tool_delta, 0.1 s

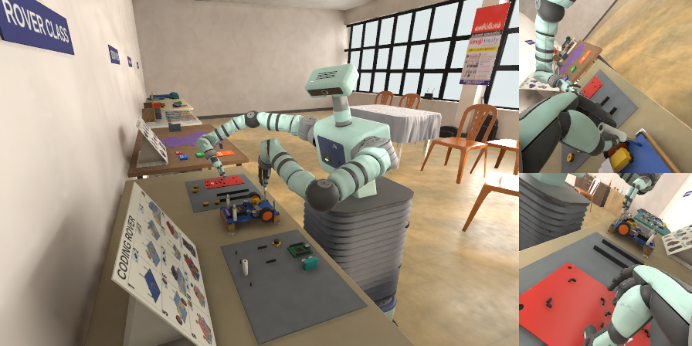R -201 525 1353, 29 95 11, 35 0 -93, 39, tips 13 4 97, 13 74 97, 5 37 63. L 15 438 1037, -1 100 3, 34 3 -94, 5, tips 12 -30 104, 20 -49 105, 5 -46 105. Base. Camera 560, 0 35 94, 100 1 0

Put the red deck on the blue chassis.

R500500500500500500499t500500500i500500500m500499499 L499500505500500500495t501493497i500504499m500504498 B500500500
